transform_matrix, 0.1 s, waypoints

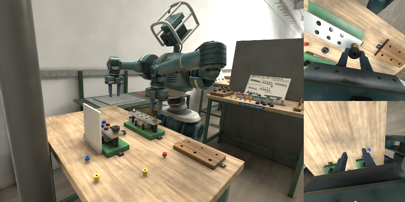R 301 -262 166, 0 1 -100, -100 0 0, 46. L 272 89 140, -1 0 -100, -26 97 0, 32. Base. Camera 854 651 402, -68 -69 -25, -72 69 5
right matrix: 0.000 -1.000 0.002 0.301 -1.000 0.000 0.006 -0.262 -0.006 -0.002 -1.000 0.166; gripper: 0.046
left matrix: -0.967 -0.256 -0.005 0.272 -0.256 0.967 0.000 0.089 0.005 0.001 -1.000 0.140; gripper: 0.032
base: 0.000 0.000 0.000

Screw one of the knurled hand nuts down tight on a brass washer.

right matrix: -0.001 -1.000 0.001 0.301 -1.000 0.001 0.002 -0.262 -0.002 -0.001 -1.000 0.166
left matrix: -0.967 -0.255 -0.007 0.272 -0.255 0.967 -0.002 0.089 0.007 0.000 -1.000 0.136; gripper: 0.000
base: -0.001 0.000 0.000
